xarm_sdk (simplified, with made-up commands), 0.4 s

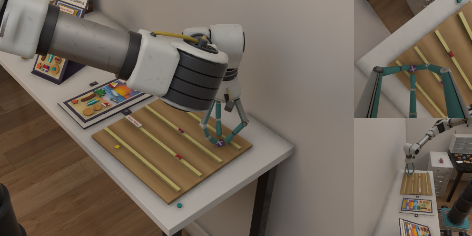R 587 -197 39, 0 0 -100, -49 87 0, 22, tips 0 -18 199, 15 8 198, -15 9 198. Base. Camera -70 -912 925, 45 62 -65, 81 -59 0
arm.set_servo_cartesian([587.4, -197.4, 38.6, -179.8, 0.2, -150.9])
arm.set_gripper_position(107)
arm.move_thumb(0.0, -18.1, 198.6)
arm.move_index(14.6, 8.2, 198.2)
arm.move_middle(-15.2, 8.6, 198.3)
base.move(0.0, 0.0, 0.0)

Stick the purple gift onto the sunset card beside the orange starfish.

arm.set_servo_cartesian([590.3, -196.9, 22.4, -179.9, 0.2, -147.9])
arm.set_gripper_position(132)
arm.move_thumb(0.0, -20.1, 199.6)
arm.move_index(17.6, 10.2, 199.2)
arm.move_middle(-16.9, 9.2, 199.2)
